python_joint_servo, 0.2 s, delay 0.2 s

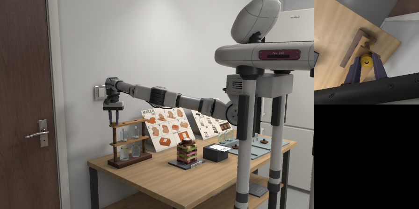R joints -37 100 93 42 80 96 42, 904 188 1044, 0 0 -100, 73 68 0, 25. Torso joints 682. Base. Camera -400 1156 1419, 69 -70 -17, -71 -70 -1
arm.servo_j([-0.643, 1.754, 1.629, 0.725, 1.402, 1.667, 0.739])
arm.gripper.move(0.025)
torso.move(0.682)
base.move(0.000, 0.000, 0.000)

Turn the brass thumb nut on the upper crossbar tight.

arm.servo_j([-0.645, 1.744, 1.602, 0.730, 1.426, 1.674, 1.641])
arm.gripper.move(0.000)
